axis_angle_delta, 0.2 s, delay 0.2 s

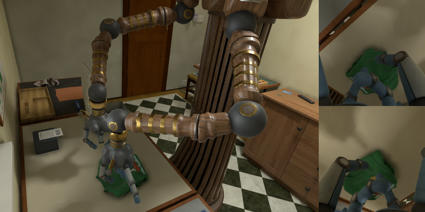R 646 111 883, 0 3 -100, -100 1 0, 32, tips 0 -25 177, 146 0 157, 0 27 179, 26 0 113. L 614 335 883, 1 -4 -100, 96 28 0, 32, tips 0 24 177, 146 0 157, 0 -27 179, 26 0 113. Base. Camera 759 968 1568, -38 -80 -47, -92 38 9

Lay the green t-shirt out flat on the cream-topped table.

right position: 0.0 0.0 -0.5; rotation: -0.05 0.02 -1.00 12.7; gripper: 3.2; thumb: 0.0 0.0 0.0; index: -0.1 0.0 0.1; middle: 0.0 0.0 0.0; ring: 0.0 0.0 -0.1
left position: 0.0 -0.3 -0.5; rotation: 0.04 0.04 1.00 12.8; gripper: 3.2; thumb: 0.0 0.0 0.0; index: 0.0 0.0 0.0; middle: 0.0 0.0 0.0; ring: 0.0 0.0 -0.1
base: 0.0 0.0 0.0
